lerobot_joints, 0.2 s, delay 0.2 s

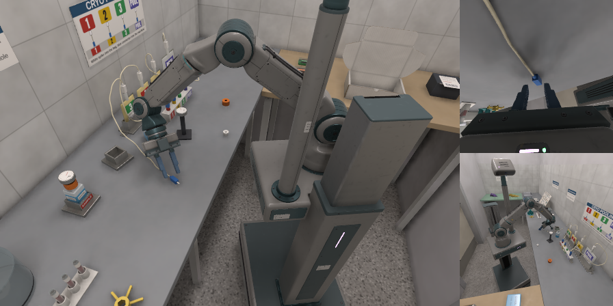R joints -81 48 -3 88 35 75 34, 37 507 38, -58 -28 -76, 44 -90 0, 32. Torso joints 516. Base. Camera -594 397 711, 72 -9 -69, -10 -99 3
{"j1.pos": -81.4, "j2.pos": 48.0, "j3.pos": -3.0, "j4.pos": 87.7, "j5.pos": 34.6, "j6.pos": 74.8, "j7.pos": 34.4, "grip.pos": 29, "t1.pos": 515.5, "forward.pos": 0.0, "left.pos": 0.0, "turn_left.pos": 0.0}

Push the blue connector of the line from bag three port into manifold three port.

{"j1.pos": -81.9, "j2.pos": 49.0, "j3.pos": -2.7, "j4.pos": 85.9, "j5.pos": 32.5, "j6.pos": 76.4, "j7.pos": 33.0, "grip.pos": 29, "t1.pos": 515.5, "forward.pos": 0.0, "left.pos": 0.0, "turn_left.pos": 0.0}
